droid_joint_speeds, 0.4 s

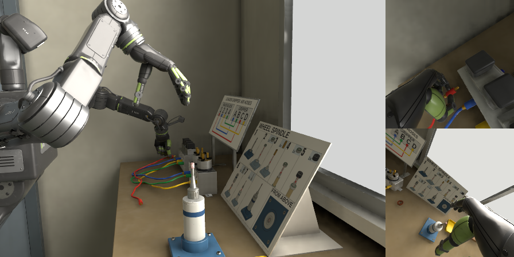R joints 99 56 -50 112 -99 111 -131, 430 -262 369, 0 0 -100, 100 0 0, 96, tips 15 -12 123, 21 106 124, 4 106 125, -13 107 122, -28 104 102. L joints 101 59 -122 78 -104 71 -62, 534 476 37, 15 -26 -95, -1 -97 26, 2, tips 18 -34 106, 19 -58 108, 6 -45 63, -10 -43 56, -22 -42 51. Torso joints 415. Base. Camera 353 -1050 418, 19 97 -15, 98 -20 -3

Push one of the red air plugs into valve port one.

[0.00, 0.00, 0.00, 0.00, 0.00, 0.00, 0.00, 0.00, 0.000, 0.000, 0.000, 0.000, 0.000, 0.000, 0.000, 0.000, 0.000, 0.000, 0.000, 0.000, 0.000, 0.000, 0.000, 0.00, 0.01, 0.00, 0.01, 0.00, 0.00, 0.00, 1.00, 0.000, 0.000, 0.000, 0.000, 0.000, 0.000, 0.000, 0.000, 0.000, 0.000, 0.000, 0.000, 0.000, 0.000, 0.000, 0.000, 0.000, 0.000, 0.000]
